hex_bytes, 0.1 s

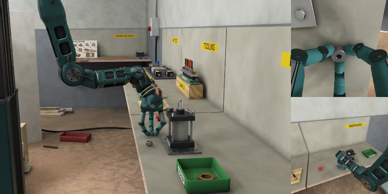R 24 415 1350, 0 100 0, -88 0 47, 21, tips 0 -19 152, 15 9 152, -17 10 152. Base. Camera 433, 0 20 98, 100 1 0

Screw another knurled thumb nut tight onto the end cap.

800800800800800800F63800800800800800800800800800800800800
